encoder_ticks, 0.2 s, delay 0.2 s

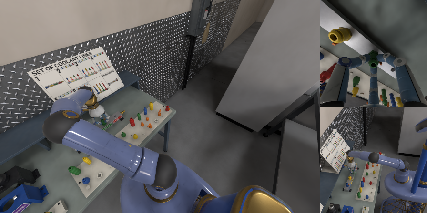R joints -30 57 -55 84 50 65 45, 595 -21 66, 0 1 -100, 20 -98 -1, 18, tips 0 -17 145, 15 8 145, -15 9 145. Torso joints 530. Base. Camera -9 90 729, 43 -52 -74, -77 -64 0
1702,2695,1422,3006,2611,2792,2557,18,0,-17,145,15,8,145,-15,9,145,530,0,0,2048

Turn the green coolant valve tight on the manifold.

1666,2749,1335,3004,2695,2842,3081,15,0,7,130,-17,-10,120,16,-10,120,531,0,0,2048
